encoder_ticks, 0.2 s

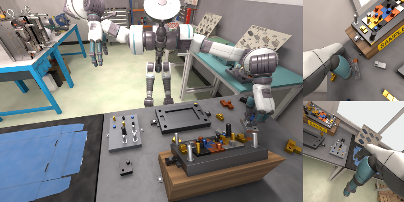R joints 47 117 17 130 102 -66 47, 551 -338 284, 0 0 -100, 100 0 0, 119, tips 21 -14 152, 30 130 154, 6 130 155. L joints 114 60 -62 97 63 -77 36, 851 377 102, 1 0 -100, -100 -3 -1, 0, tips 21 -45 153, 24 -74 155, 8 -50 84. Torso joints 278. Base. Camera 1270 -65 573, -77 -1 -64, 0 100 -1
2585,3377,2238,3525,3207,1296,2586,119,21,-14,152,30,130,154,6,130,155,3340,2725,1342,3151,2767,1174,2457,0,21,-45,153,24,-74,155,8,-50,84,278,0,0,2048

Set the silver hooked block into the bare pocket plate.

2586,3375,2237,3526,3207,1295,2585,119,21,-14,152,30,130,154,6,130,155,3352,2702,1335,3185,2704,1097,2600,0,25,-66,146,28,-53,147,8,-51,84,279,0,0,2048
